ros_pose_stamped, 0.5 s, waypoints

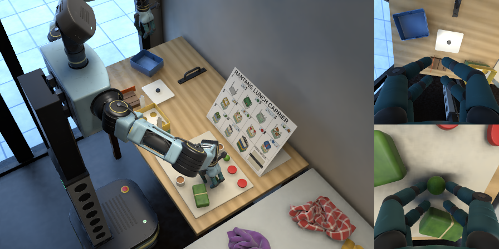R 382 -379 832, 2 -12 -99, 17 -98 12, 27, tips 19 -22 131, 19 21 130, -19 19 130, -19 -19 130. L 464 303 1146, 0 0 -100, 17 -99 0, 15, tips 19 15 131, 19 -15 131, -19 -15 131, -19 15 131. Base. Camera -182 -1055 2312, 34 53 -78, 84 -54 0
right_pose: {position: {x: 0.3817, y: -0.3788, z: 0.8316}, orientation: {x: 0.995, y: 0.084, z: 0.005, w: 0.059}}
right_gripper: {position: 0.0274}
right_thumb: {thumb_x: 0.0186, thumb_y: -0.0223, thumb_z: 0.1308}
right_index: {index_x: 0.0186, index_y: 0.0213, index_z: 0.1304}
right_middle: {middle_x: -0.0186, middle_y: 0.0192, middle_z: 0.1301}
right_ring: {ring_x: -0.0186, ring_y: -0.0189, ring_z: 0.1300}
left_pose: {position: {x: 0.4641, y: 0.3034, z: 1.1458}, orientation: {x: 0.996, y: 0.084, z: 0.001, w: 0.001}}
left_gripper: {position: 0.0146}
left_thumb: {thumb_x: 0.0186, thumb_y: 0.0153, thumb_z: 0.1308}
left_index: {index_x: 0.0186, index_y: -0.0155, index_z: 0.1312}
left_middle: {middle_x: -0.0186, middle_y: -0.0152, middle_z: 0.1315}
left_ring: {ring_x: -0.0186, ring_y: 0.0150, ring_z: 0.1309}
base: {forward: 0.0000, left: 0.0000, turn_left: 0.000}

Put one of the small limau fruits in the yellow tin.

right_pose: {position: {x: 0.3817, y: -0.3749, z: 0.8564}, orientation: {x: 0.995, y: 0.085, z: 0.005, w: 0.058}}
right_gripper: {position: 0.0094}
right_thumb: {thumb_x: 0.0186, thumb_y: -0.0165, thumb_z: 0.1294}
right_index: {index_x: 0.0186, index_y: 0.0143, index_z: 0.1284}
right_middle: {middle_x: -0.0186, middle_y: 0.0139, middle_z: 0.1286}
right_ring: {ring_x: -0.0186, ring_y: -0.0140, ring_z: 0.1286}
left_pose: {position: {x: 0.4639, y: 0.3030, z: 1.1459}, orientation: {x: 0.996, y: 0.084, z: 0.001, w: 0.001}}
left_gripper: {position: 0.0147}
left_thumb: {thumb_x: 0.0185, thumb_y: 0.0159, thumb_z: 0.1309}
left_index: {index_x: 0.0186, index_y: -0.0154, index_z: 0.1313}
left_middle: {middle_x: -0.0186, middle_y: -0.0151, middle_z: 0.1315}
left_ring: {ring_x: -0.0186, ring_y: 0.0160, ring_z: 0.1310}
base: {forward: -0.0006, left: -0.0005, turn_left: 0.000}
